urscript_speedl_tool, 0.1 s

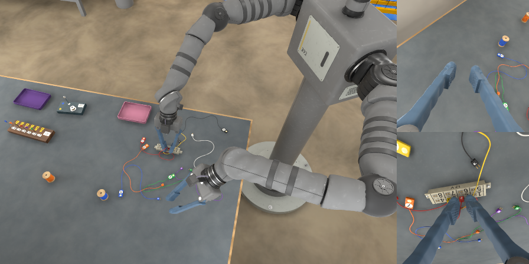R -142 984 561, -9 95 -30, 97 1 -25, 10. L -92 830 277, -73 64 -24, -31 0 95, 25. Camera 1016, -1 84 55, 100 2 0

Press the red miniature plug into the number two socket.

speedl(in_tool([0.000, 0.000, 0.000, 0.00, 0.00, 0.00]), a=5) # right
rq_move(233) # right
speedl(in_tool([0.000, 0.000, 0.000, 0.00, 0.00, 0.00]), a=5) # left
rq_move(204) # left
